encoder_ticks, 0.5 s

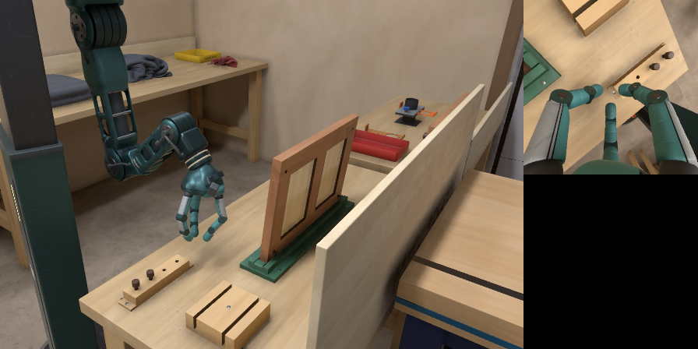R joints 74 2 129 3 -90 146, 139 -353 875, -27 -19 -94, -69 73 5, 28, tips 0 -23 152, 19 11 153, -20 11 153. Torso joints 656. Base. Camera -242 -1106 1422, 54 73 -43, 81 -58 3
2892,2070,3516,2086,1025,3713,28,0,-23,152,19,11,153,-20,11,153,656,0,0,2048

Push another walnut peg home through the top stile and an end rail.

3228,2157,3456,2284,933,3798,28,0,-23,152,20,11,153,-20,11,153,656,0,0,2048
